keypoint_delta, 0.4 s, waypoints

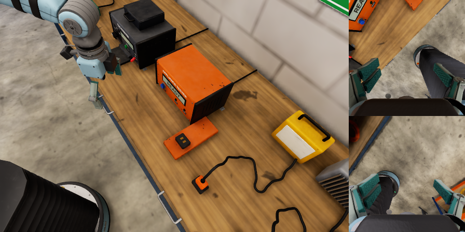R -173 664 -417, 0 100 0, -18 0 -98, 120. L -178 480 376, 0 100 0, -18 0 -98, 120. Camera 1603, 4 86 52, 100 -4 0

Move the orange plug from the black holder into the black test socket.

R500539500500500504499500495 L499539500
